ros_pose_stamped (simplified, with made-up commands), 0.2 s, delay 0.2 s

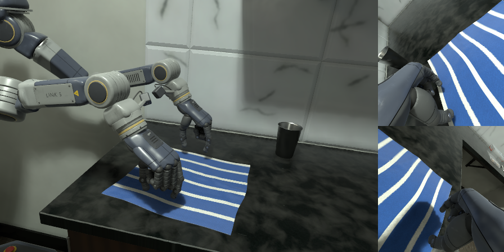R 657 -57 882, 0 0 -100, 99 -15 0, 33, tips 15 14 125, 15 80 125, 6 44 74, -10 40 66, -22 39 60. L 689 188 881, 0 0 -100, -99 15 0, 33, tips 15 -14 125, 15 -80 125, 6 -44 75, -10 -40 66, -21 -39 60. Camera 795 -523 1219, -17 92 -36, 98 20 7
right_pose: {position: {x: 0.6574, y: -0.0575, z: 0.8819}, orientation: {x: 0.760, y: 0.650, z: 0.001, w: 0.002}}
right_gripper: {position: 0.0329}
right_thumb: {thumb_x: 0.0147, thumb_y: 0.0138, thumb_z: 0.1246}
right_index: {index_x: 0.0152, index_y: 0.0798, index_z: 0.1255}
right_middle: {middle_x: 0.0062, middle_y: 0.0435, middle_z: 0.0744}
right_ring: {ring_x: -0.0100, ring_y: 0.0399, ring_z: 0.0662}
right_little: {little_x: -0.0216, little_y: 0.0388, little_z: 0.0595}
left_pose: {position: {x: 0.6894, y: 0.1876, z: 0.8812}, orientation: {x: 0.651, y: -0.759, z: -0.001, w: 0.001}}
left_gripper: {position: 0.0334}
left_thumb: {thumb_x: 0.0150, thumb_y: -0.0136, thumb_z: 0.1246}
left_index: {index_x: 0.0148, index_y: -0.0804, index_z: 0.1254}
left_middle: {middle_x: 0.0061, middle_y: -0.0436, middle_z: 0.0747}
left_ring: {ring_x: -0.0097, ring_y: -0.0404, ring_z: 0.0662}
left_little: {little_x: -0.0213, little_y: -0.0393, little_z: 0.0596}

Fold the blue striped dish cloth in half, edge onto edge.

right_pose: {position: {x: 0.6738, y: -0.0658, z: 0.8591}, orientation: {x: 0.760, y: 0.650, z: 0.002, w: 0.003}}
right_gripper: {position: 0.0326}
right_thumb: {thumb_x: 0.0147, thumb_y: 0.0137, thumb_z: 0.1247}
right_index: {index_x: 0.0151, index_y: 0.0800, index_z: 0.1255}
right_middle: {middle_x: 0.0062, middle_y: 0.0436, middle_z: 0.0745}
right_ring: {ring_x: -0.0101, ring_y: 0.0399, ring_z: 0.0662}
right_little: {little_x: -0.0214, little_y: 0.0388, little_z: 0.0597}
left_pose: {position: {x: 0.7077, y: 0.1910, z: 0.8582}, orientation: {x: 0.651, y: -0.759, z: 0.000, w: 0.000}}
left_gripper: {position: 0.0331}
left_index: {index_x: 0.0146, index_y: -0.0800, index_z: 0.1255}
left_middle: {middle_x: 0.0061, middle_y: -0.0436, middle_z: 0.0750}
left_ring: {ring_x: -0.0097, ring_y: -0.0404, ring_z: 0.0654}
left_little: {little_x: -0.0210, little_y: -0.0387, little_z: 0.0590}
